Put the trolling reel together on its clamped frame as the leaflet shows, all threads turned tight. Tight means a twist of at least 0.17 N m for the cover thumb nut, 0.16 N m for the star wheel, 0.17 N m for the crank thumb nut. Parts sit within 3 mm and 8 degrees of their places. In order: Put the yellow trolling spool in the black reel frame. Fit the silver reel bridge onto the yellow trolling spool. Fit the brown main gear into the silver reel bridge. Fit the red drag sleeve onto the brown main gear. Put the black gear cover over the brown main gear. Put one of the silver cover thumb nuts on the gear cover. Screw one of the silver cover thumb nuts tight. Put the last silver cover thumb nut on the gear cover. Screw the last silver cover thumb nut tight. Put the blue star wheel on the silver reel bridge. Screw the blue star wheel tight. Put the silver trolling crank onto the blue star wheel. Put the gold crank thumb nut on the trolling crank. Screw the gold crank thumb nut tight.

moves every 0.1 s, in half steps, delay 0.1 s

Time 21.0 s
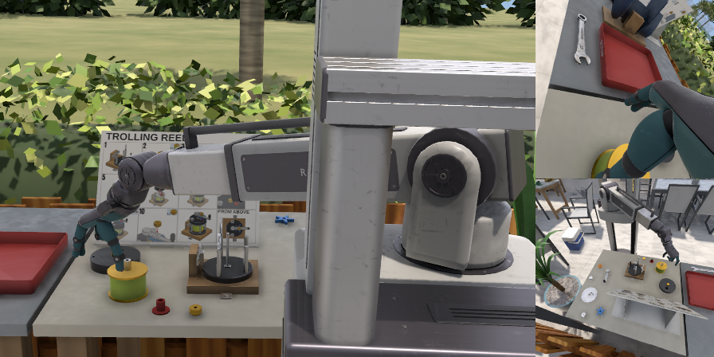C516 R419628537500600500415500552093t515490622i523603619m506605623r491531579l482532571e465573512

hold
R503498503
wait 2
R516490513
R533482527
R549490539
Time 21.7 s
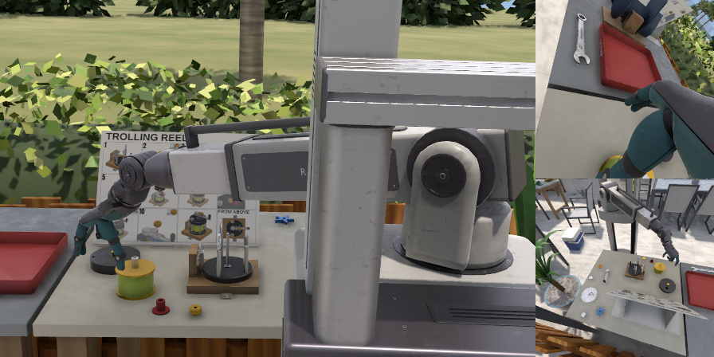C516 R420627538500600500415500552093t515490622i523603619m506605623r491531579l482532571e467572513

R559502547
R555508543
R541508533
R524504519499500498500
R509500508
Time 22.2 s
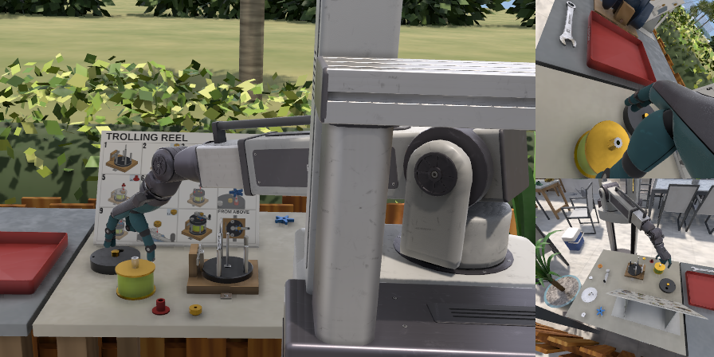C516 R433627548500600500414500552093t515490622i523603619m506605623r491531579l482532571e478572521

R503498503500500500500
hold
R501504502
R503524503
R501544504
